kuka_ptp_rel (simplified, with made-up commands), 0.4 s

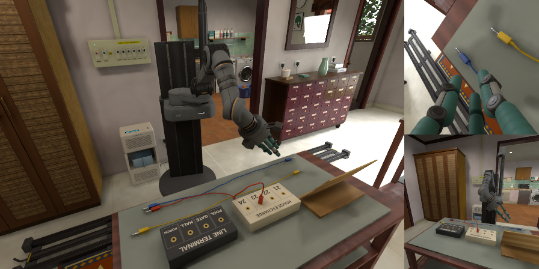R joints -45 39 48 90 30 72 38, 541 346 92, -16 66 -73, 99 12 -11, 27. Torso joints 594. Base. Camera 1175 -50 521, -89 13 -44, 17 98 -4

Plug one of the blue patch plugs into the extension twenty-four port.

PTP_REL {A1 -1.07, A2 0.12, A3 6.23, A4 0.35, A5 8.19, A6 -0.07, A7 6.78}
